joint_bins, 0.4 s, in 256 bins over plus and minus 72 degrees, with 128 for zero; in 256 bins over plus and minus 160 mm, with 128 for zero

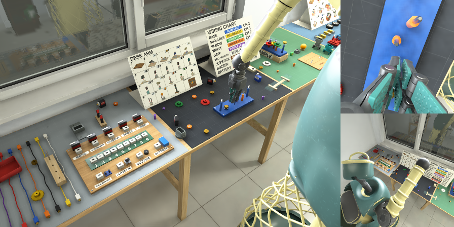R joints 120 -11 26 104 -48 -24 -41, 636 83 65, 1 0 -100, -94 -34 -1, 5. Torso joints 703. Base. Camera -407 772 1017, 72 -22 -66, -29 -96 0

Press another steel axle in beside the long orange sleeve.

127 127 127 127 128 129 128 0 128 128 128 128
